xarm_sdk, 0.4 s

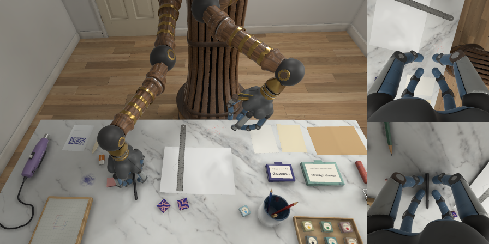R 904 -373 18, 0 0 -100, 48 88 0, 39, tips 0 -30 179, 29 0 179, 0 29 179, -26 0 177. L 724 49 146, -2 -42 -91, -48 -79 38, 40, tips 0 30 179, 30 0 179, 0 -30 179, -30 0 179. Camera 1258 -102 852, -60 -7 -80, -5 100 -6
right.set_servo_cartesian([904.2, -373.4, 17.9, 179.9, -0.2, 151.2])
right.set_gripper_position(171)
right.move_thumb(0.0, -29.6, 178.6)
right.move_index(29.2, 0.2, 178.8)
right.move_middle(-0.4, 29.3, 178.7)
right.move_ring(-26.3, 0.5, 177.5)
left.set_servo_cartesian([723.8, 49.0, 146.3, 157.2, -10.7, -27.0])
left.set_gripper_position(174)
left.move_thumb(0.0, 29.7, 178.9)
left.move_index(29.8, 0.0, 178.7)
left.move_middle(0.0, -29.8, 178.7)
left.move_ring(-29.7, 0.0, 178.9)

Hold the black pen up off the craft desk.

right.set_servo_cartesian([903.9, -373.2, 18.0, 179.8, -0.4, 151.4])
right.set_gripper_position(139)
right.move_thumb(0.0, -25.5, 178.6)
right.move_index(24.2, 0.2, 178.7)
right.move_middle(-0.4, 24.3, 178.7)
right.move_ring(-24.9, 0.5, 178.3)
left.set_servo_cartesian([724.3, 49.0, 145.8, 157.2, -10.7, -27.0])
left.set_gripper_position(176)
left.move_thumb(0.0, 29.4, 178.9)
left.move_index(30.1, 0.0, 178.8)
left.move_middle(0.0, -30.1, 178.8)
left.move_ring(-30.2, 0.0, 178.8)
